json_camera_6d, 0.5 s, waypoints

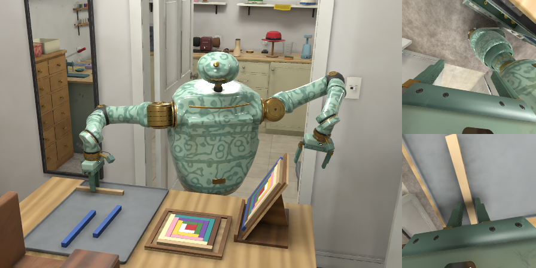R -425 208 1716, -2 94 34, -18 33 -93, 28. L 454 118 1783, -21 84 49, -98 -20 -7, 110. Base. Camera 806, 2 -94 -33
{"right": {"position": [-0.425, 0.208, 1.716], "rotation": [0.983, 0.078, -0.165, -0.181, 0.327, -0.927], "gripper": 0.028}, "left": {"position": [0.454, 0.118, 1.783], "rotation": [-0.037, 0.498, -0.866, -0.977, -0.200, -0.073], "gripper": 0.110}, "base": [0.000, 0.000, 0.000]}

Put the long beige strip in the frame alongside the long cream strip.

{"right": {"position": [-0.425, 0.210, 1.716], "rotation": [0.980, 0.086, -0.180, -0.198, 0.325, -0.925], "gripper": 0.009}, "left": {"position": [0.454, 0.118, 1.783], "rotation": [-0.035, 0.496, -0.868, -0.977, -0.200, -0.075], "gripper": 0.110}, "base": [0.000, 0.000, 0.000]}
